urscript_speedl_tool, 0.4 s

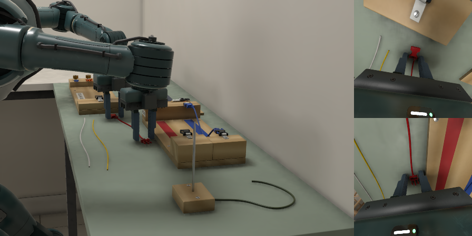R -78 404 1282, -1 100 0, 90 1 43, 30. L -175 406 1486, 0 100 -1, 90 0 43, 29. Base. Camera 1222, 0 27 96, 100 -2 0

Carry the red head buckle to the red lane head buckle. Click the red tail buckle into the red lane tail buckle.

speedl(in_tool([0.000, 0.001, 0.003, 0.00, 0.00, 0.00]), a=5) # right
rq_move(255) # right
speedl(in_tool([0.000, 0.000, 0.001, 0.00, 0.00, 0.00]), a=5) # left
rq_move(255) # left
set_base([0.000, 0.000, 0.000])
